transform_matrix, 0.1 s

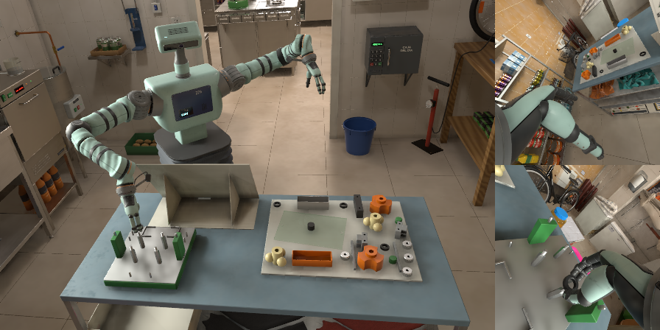R 563 -430 129, 0 1 -100, 96 -28 0, 25, tips 12 20 104, 20 57 105, 5 58 105. L 359 471 330, 0 0 -100, -100 0 0, 81, tips 13 10 103, 18 -89 104, 3 -89 105. Base. Camera 1711 -549 1003, -76 37 -53, 48 87 -9
right matrix: 0.282 0.959 0.002 0.563 0.959 -0.282 0.008 -0.430 0.008 0.000 -1.000 0.129; gripper: 0.025; thumb: 0.012 0.020 0.104; index: 0.020 0.057 0.105; middle: 0.005 0.058 0.105
left matrix: 0.000 -1.000 0.004 0.359 -1.000 0.000 -0.002 0.471 0.002 -0.004 -1.000 0.330; gripper: 0.081; thumb: 0.013 0.010 0.103; index: 0.018 -0.089 0.104; middle: 0.003 -0.089 0.105
base: 0.000 0.000 0.000

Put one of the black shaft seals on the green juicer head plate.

right matrix: 0.290 0.957 -0.007 0.560 0.957 -0.290 0.009 -0.434 0.007 -0.010 -1.000 0.121; gripper: 0.010; thumb: 0.013 0.023 0.104; index: 0.019 0.055 0.105; middle: 0.005 0.057 0.104
left matrix: 0.000 -1.000 0.003 0.360 -1.000 0.000 -0.002 0.471 0.002 -0.003 -1.000 0.330
